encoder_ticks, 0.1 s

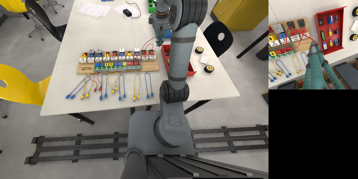R joints 5 -12 23 83 -34 82 -47, 622 -8 189, 10 -15 -98, 56 -81 18, 14. Torso joints 635. Base. Head 0 63. Camera 3 168 699, 45 0 -89, 0 -100 0
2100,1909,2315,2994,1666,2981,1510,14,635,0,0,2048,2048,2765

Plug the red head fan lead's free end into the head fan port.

2046,1921,2365,2979,1599,2956,1686,0,635,0,0,2048,2047,2765
